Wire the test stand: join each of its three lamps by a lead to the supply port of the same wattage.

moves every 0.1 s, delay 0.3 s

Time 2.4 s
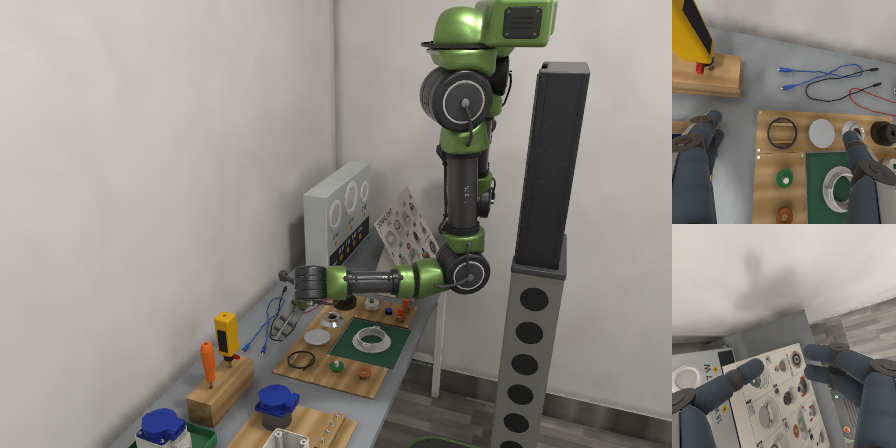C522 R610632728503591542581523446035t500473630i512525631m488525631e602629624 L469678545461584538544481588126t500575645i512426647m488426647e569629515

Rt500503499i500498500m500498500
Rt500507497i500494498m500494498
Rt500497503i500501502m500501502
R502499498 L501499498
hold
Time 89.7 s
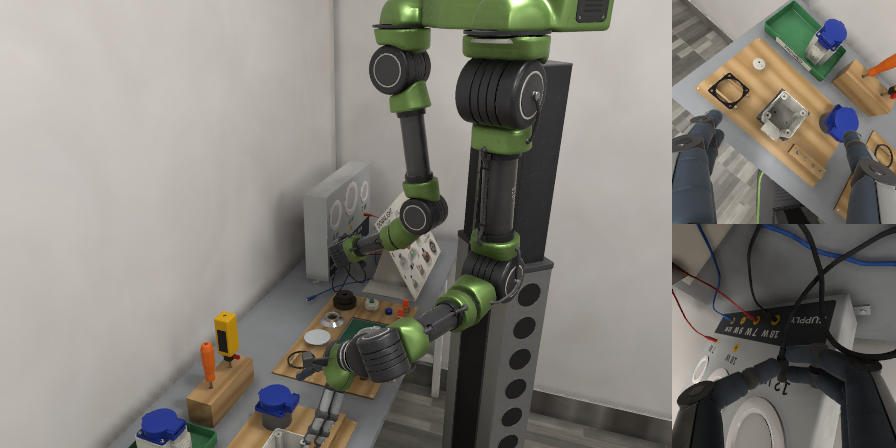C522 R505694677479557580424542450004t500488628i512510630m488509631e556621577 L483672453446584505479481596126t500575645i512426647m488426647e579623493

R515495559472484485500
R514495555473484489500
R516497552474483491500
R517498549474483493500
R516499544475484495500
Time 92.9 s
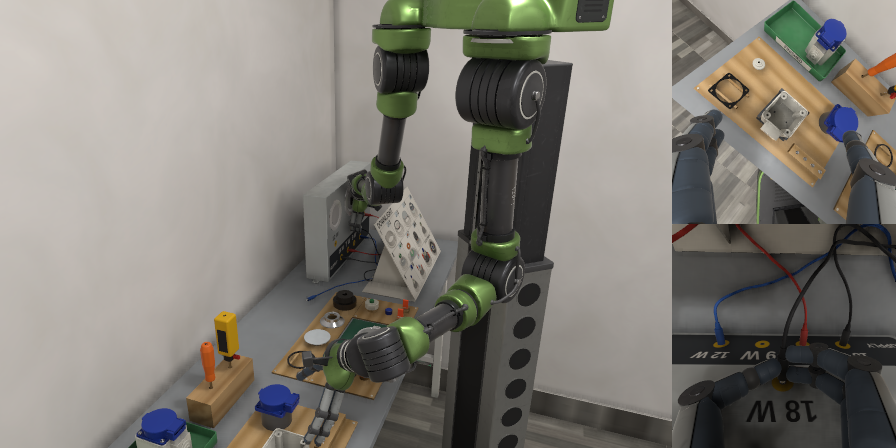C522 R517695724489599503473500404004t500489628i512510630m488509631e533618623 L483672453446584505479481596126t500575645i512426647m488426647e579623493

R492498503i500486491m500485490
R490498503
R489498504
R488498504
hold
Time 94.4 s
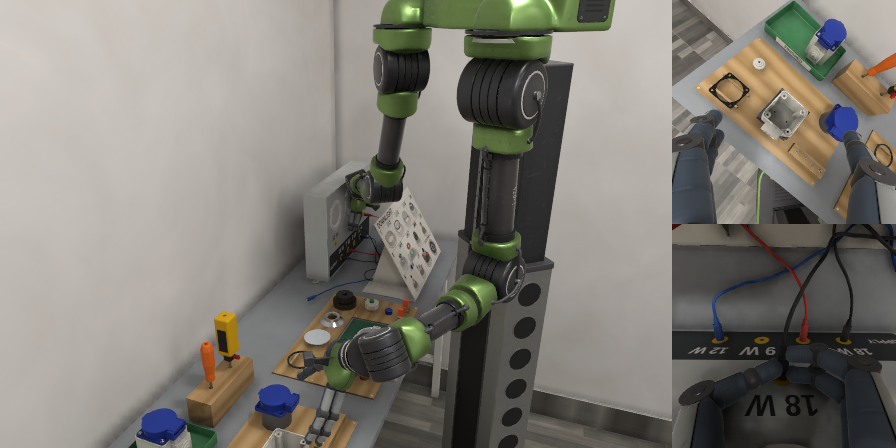C522 R515695725488599503473500404002t500490627i512510630m488509631e533617624 L484672453445584505479481596126t500575645i512426647m488426647e579623493

R501499499t500498500i500502500m500502500
Rt500497500i500503500m500503500
Rt500496500i500504500m500504500
Rt500491501i500507500m500509499
Rt500493502
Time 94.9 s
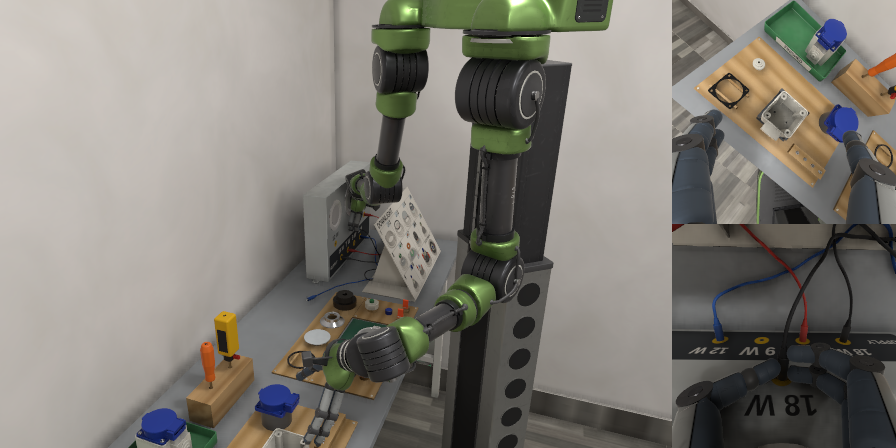C522 R515694724488599503473500404006t500488627i512512631m488510632e533617624 L483672453446584505479481596126t500575645i512426647m488426647e579623493

Rt500497502
hold
R501499499t500500501
hold
hold
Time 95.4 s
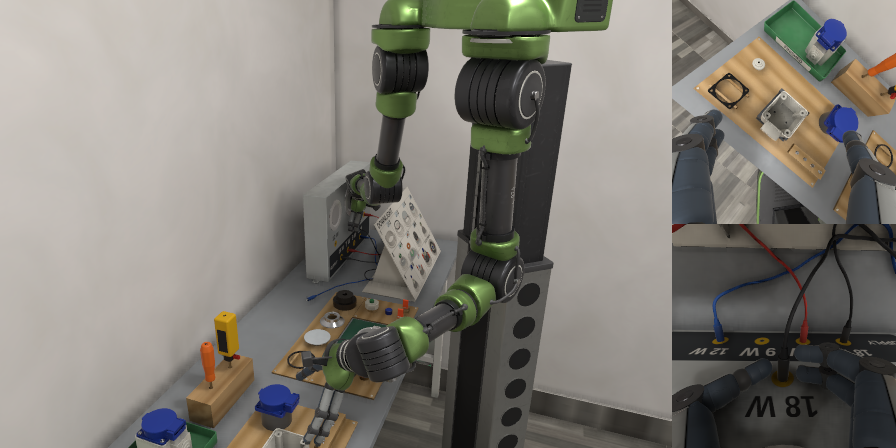C522 R516695724489599503473500404022t500480629i512519631m488519631e533617624 L483672453446584505479481596126t500575645i512426647m488426647e579623493

R505492491500499500500t500499500i500501500
R509486480500497499500
R507485459500492498500
R502490442499488497500
R496499429498485496500
R491508426496484496500
R488515426496483497500
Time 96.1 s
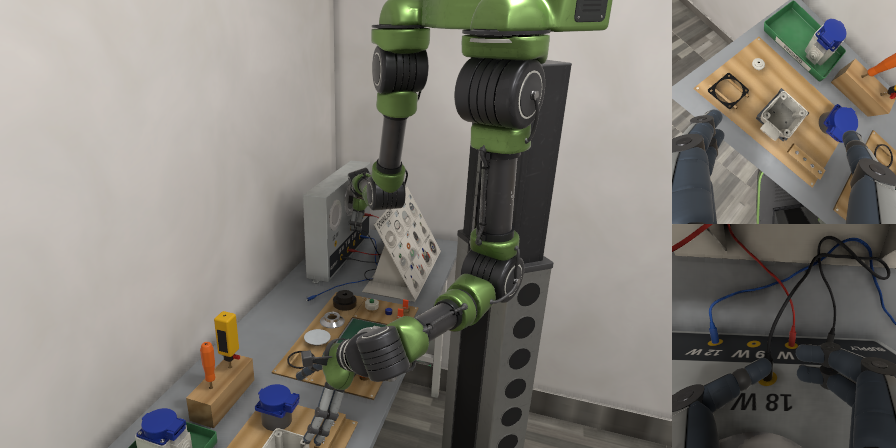C522 R517691717490599503478500403024t500479630i512520631m488519631e534620617 L483672453446584505479481596126t500575645i512426647m488426647e579623493

R486520428495483498500
R485523429496483499500
R484525430496483500500
R485526430497483500500
R484526431497482500500
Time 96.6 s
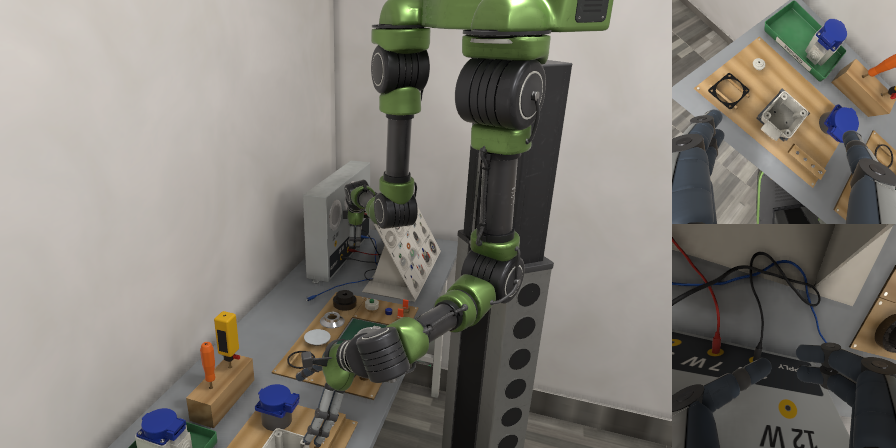C522 R512696686495600496501496400024t500479630i512520631m488519631e539623592 L483672453446584505479481596126t500575645i512426647m488426647e579623493

R476526436497480500500
R465524442497479502500
R452521453499477504500
R444518463500477506500
R444515474501479507500
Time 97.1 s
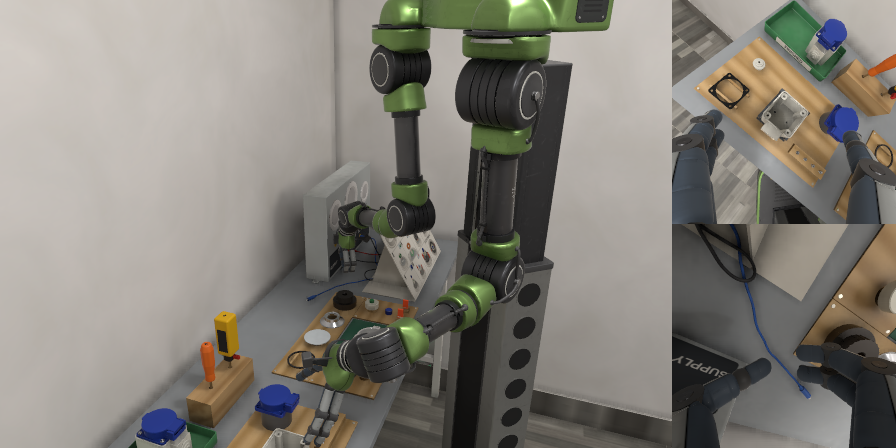C522 R503706658498600491527492404024t500479630i512520631m488519631e547621575 L483672453446584505479481596126t500575645i512426647m488426647e579623493

R450512482501483507500
R461510488501488506500
R471509492501491504500
R483508496
R492506499
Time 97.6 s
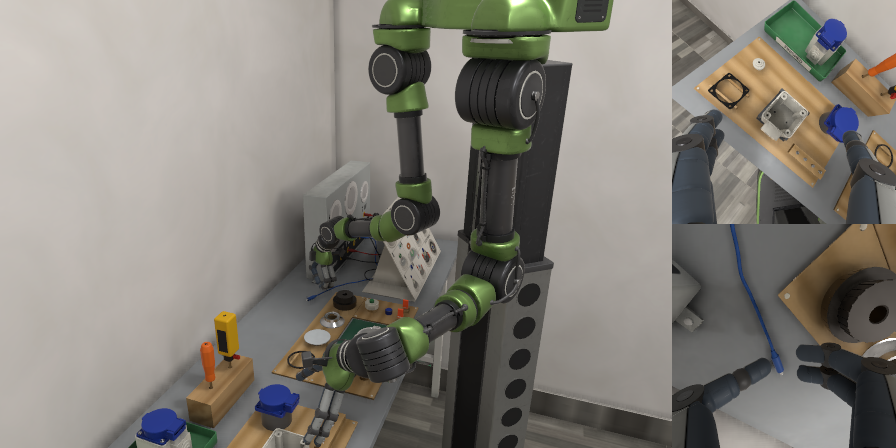C522 R481714645494599491555496417024t500479630i512520631m488519631e551622579 L483672453446584505479481596126t500575645i512426647m488426647e579623493

hold
R500502500500500501500
hold
hold
hold
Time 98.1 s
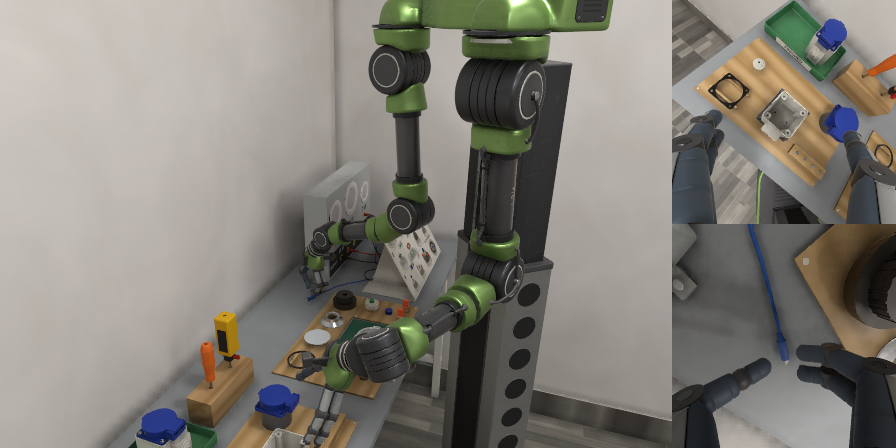C522 R475716643492599491560498420024t500479630i512520631m488519631e549622583 L483672453446584505479481596126t500575645i512426647m488426647e579623493

R500507501
R500514502
R500518502
R501518501
R501515500
R501512500
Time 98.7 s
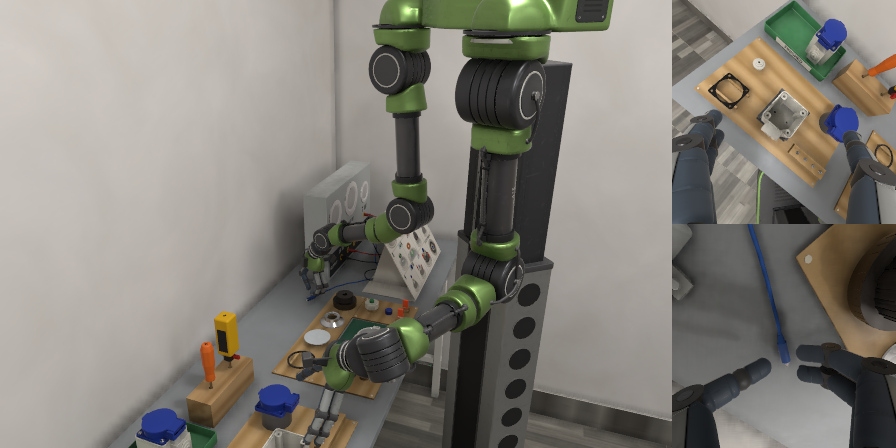C522 R475719643491599491560498420024t500479630i512520631m488519631e548623584 L483672453446584505479481596126t500575645i512426647m488426647e579623493

R501508500
hold
hold
Rt500503501i500496500m500496500
Rt500504501i500495500m500495500
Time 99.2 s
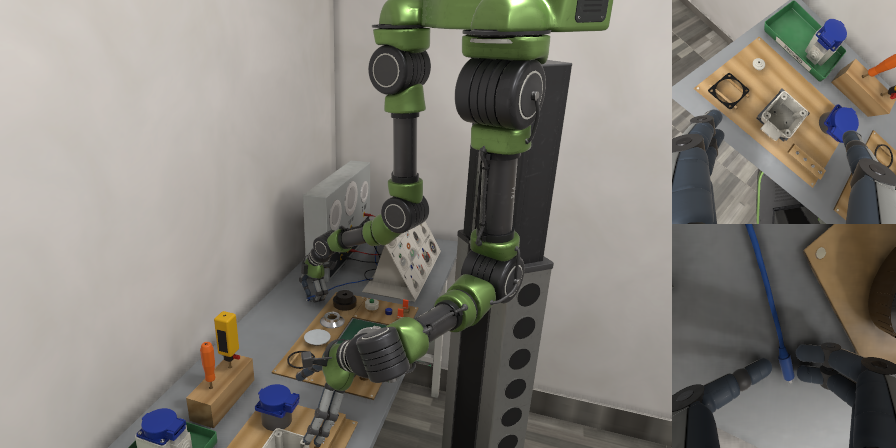C522 R475725644491599492560499420023t500480629i512520631m488519631e545623586 L483672453446584505479481596126t500575645i512426647m488426647e579623493

Rm500495500
Rt500504501i500495500m500495500
Rt500504501i500495500m500495500
Rt500504501i500495500m500495500
Rt500504501i500495500m500495500
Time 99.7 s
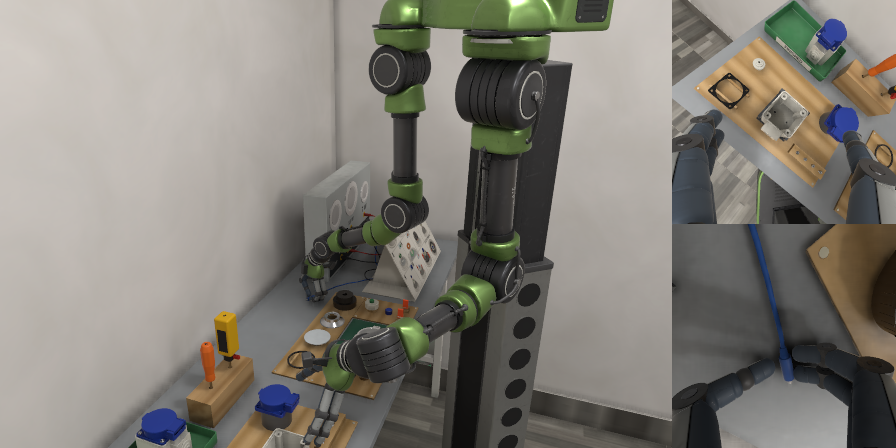C522 R475725644491599492560499420015t500483629i512516630m488515631e545623586 L483672453446584505479481596126t500575645i512426647m488426647e579623493

Rt500499501i500495500m500500499
Rt500503498i500498498m500497498
Rt500507496i500496497m500495497
R502502499t500510494i500494496m500492496
R502498499
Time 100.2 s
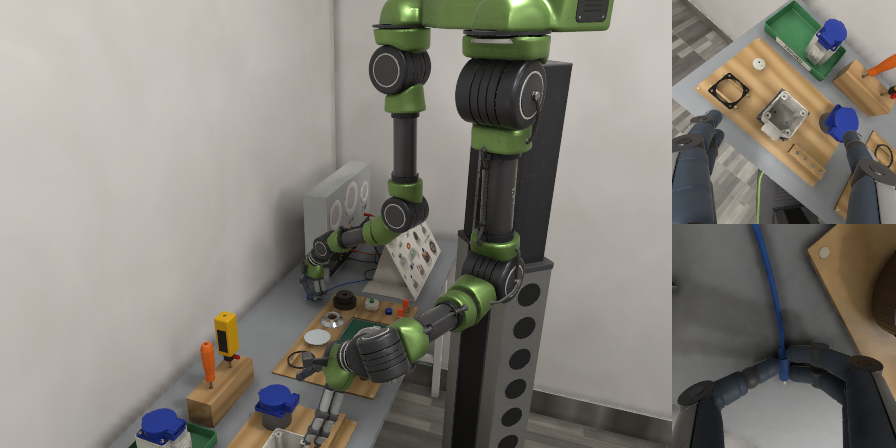C522 R475724644491599492560499420007t500487629i512510631m488511631e545623586 L483672453446584505479481596126t500575645i512426647m488426647e579623493

R502493499
R501487499t500506497i500495497m500494497
R501483500t500505498i500496498m500495498
R501481500
R501481500
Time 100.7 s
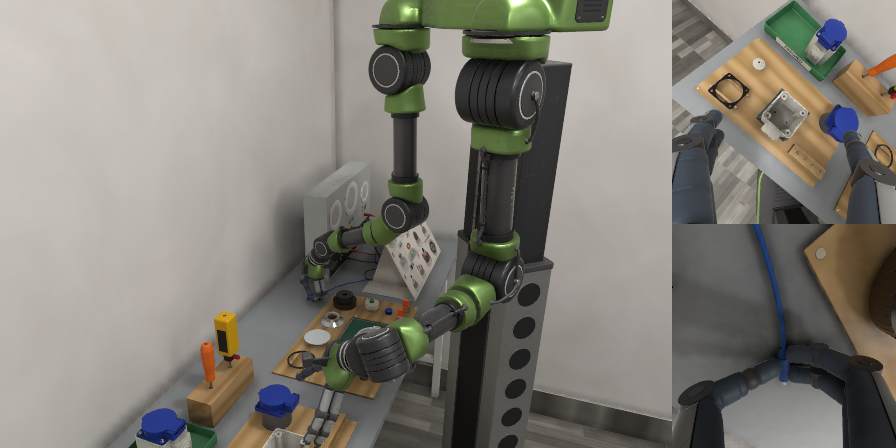C522 R475724644491599492560498420004t500489628i512510630m488510630e545623586 L483672453446584505479481596126t500575645i512426647m488426647e579623493

R501486500m500495497
R501492500
hold
hold
hold
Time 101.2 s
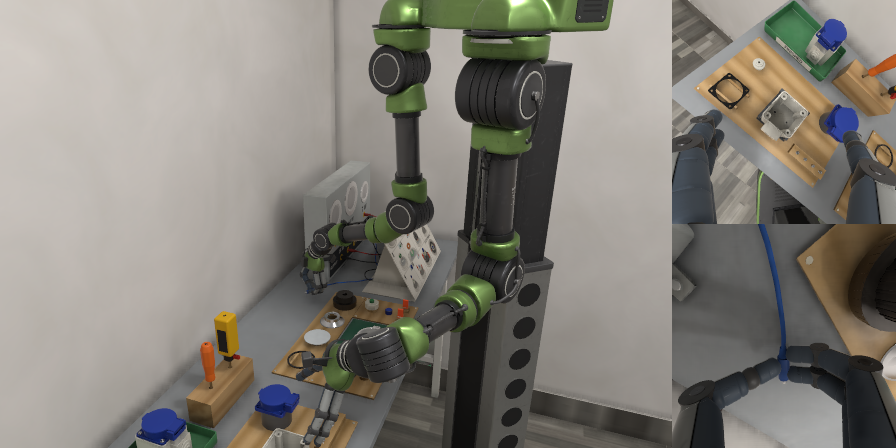C522 R475717644491599492560498420005t500489628i512510630m488510631e548623583 L483672453446584505479481596126t500575645i512426647m488426647e579623493

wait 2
R503490501502498498500
R508480502505496494500
R521471507510493487500
R534468511514490480500
R545474518516492477500
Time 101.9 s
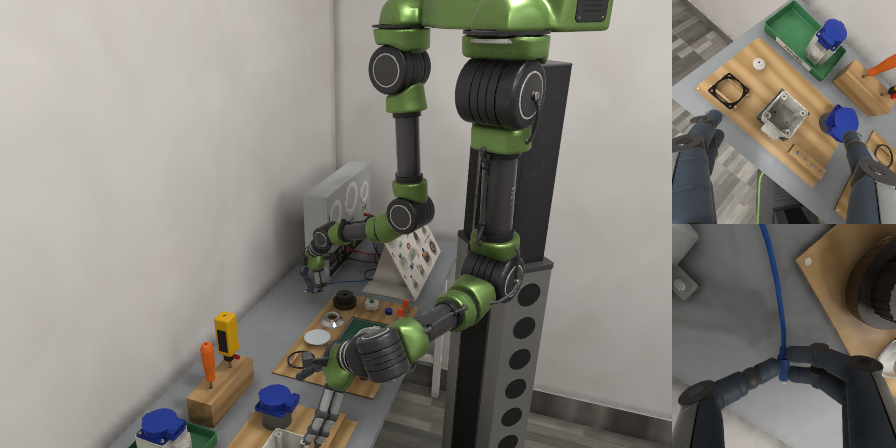C522 R475716644492599492560498420005t500489628i512510630m488510631e549622583 L483672453446584505479481596126t500575645i512426647m488426647e579623493

R551483523515495478500i500494497m500494497
R553492529514501483500t500507496i500493496m500493496
R552497534512506488500t500508496
R547498540510513496500
R540497545508519503500i500492496m500492496
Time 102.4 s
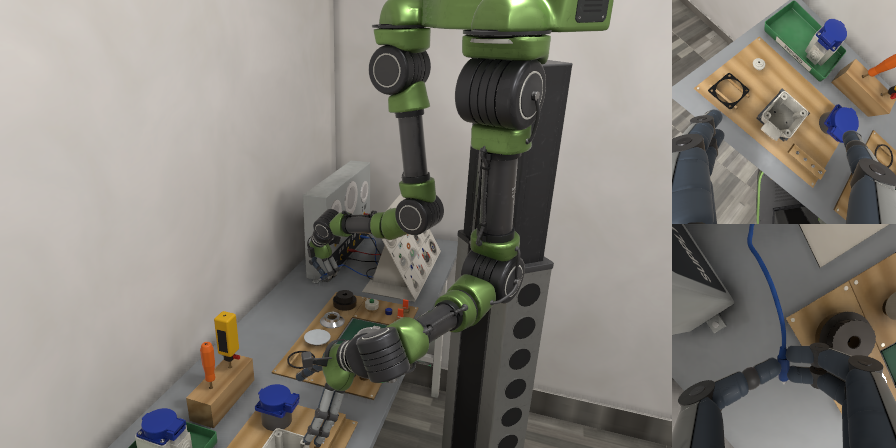C522 R489705649517598510568495426005t500489628i512510630m488510631e554621579 L483672453446584505479481596126t500575645i512426647m488426647e579623493

R527493547505525512500
R514489547502528519500
R502486542499530523500
R496485536496531524500
R495486526494532523500t500505498i500495497m500494497
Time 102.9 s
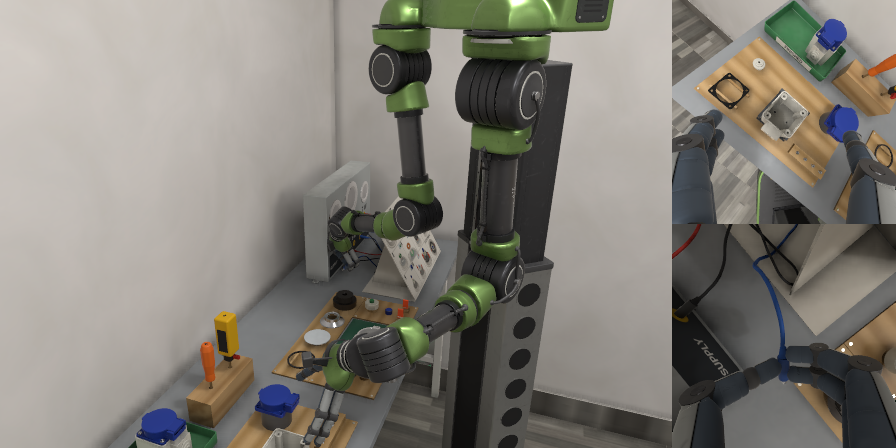C522 R508704665525595517552502415004t500489628i512510630m488510631e551621575 L483672453446584505479481596126t500575645i512426647m488426647e579623493

R497486519494533521500
R499488516494534517500
R500489517494533512500
R498491517495527507500
R495494515496520503500
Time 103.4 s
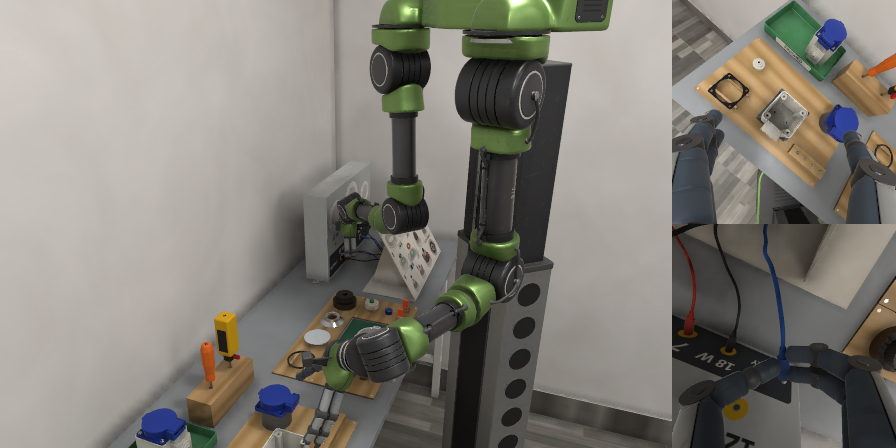C522 R507698679498600508507508401004t500488629i512510630m488510631e544623581 L483672453446584505479481596126t500575645i512426647m488426647e579623493

R493497510
R494498506499505500500
hold
R499499501
hold
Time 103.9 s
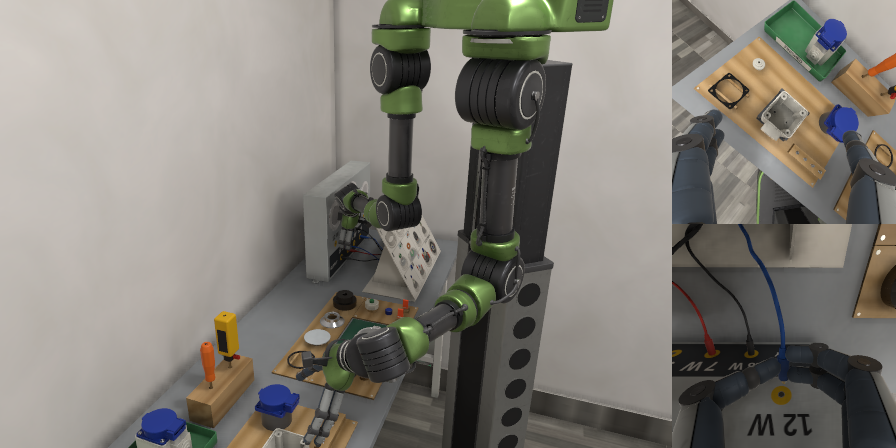C522 R506695685488599504470500404004t500488629i512510630m488510631e540623588 L483672453446584505479481596126t500575645i512426647m488426647e579623493

hold
hold
R499499500
R498498501
R496498501
R495498502
